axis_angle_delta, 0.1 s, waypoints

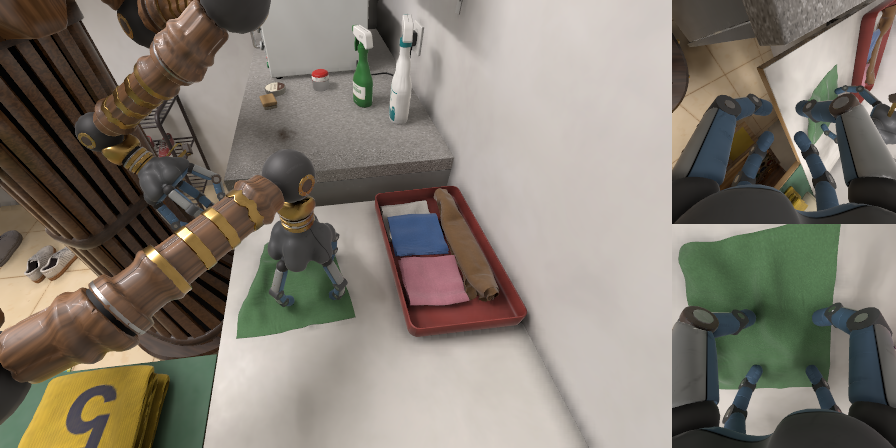R 625 -118 838, 0 0 -100, 95 -32 0, 112, tips 0 -66 179, 66 0 179, 0 66 179, -65 0 179. L 344 -51 885, 67 6 -74, 46 75 48, 53, tips 0 36 179, 36 0 179, 0 -37 179, -36 0 179. Base. Camera 834 -444 1419, -26 62 -74, 94 33 -5

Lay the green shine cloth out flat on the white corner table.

right position: -1.1 2.1 -0.4; rotation: 0.21 0.19 0.96 0.9; gripper: 11.2; thumb: 0.0 0.0 0.0; index: 0.1 0.0 0.1; middle: 0.0 -0.1 0.0; ring: 0.1 -0.1 0.1
left position: 0.0 0.0 0.0; rotation: -0.65 -0.28 0.70 0.3; gripper: 5.3; thumb: 0.0 0.0 0.0; index: 0.0 0.0 0.0; middle: 0.0 0.0 0.0; ring: 0.0 0.0 0.0
base: 0.0 0.0 0.0
